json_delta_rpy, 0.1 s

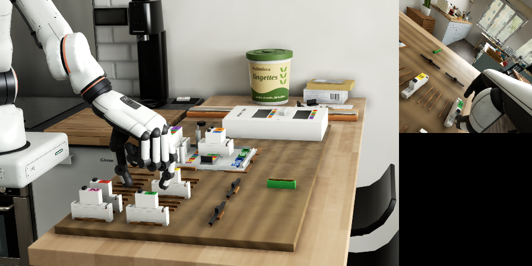R 604 -351 114, 0 1 -100, 100 0 0, 34, tips 21 28 176, 21 105 178, 9 62 105, -14 57 94, -30 56 84. Base. Camera 1034 -1577 544, -24 94 -25, 97 24 -4

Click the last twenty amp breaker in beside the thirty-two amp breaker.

{"arm": {"position": {"x": 0.0, "y": 0.0, "z": -7.7}, "grip": 0.24}}
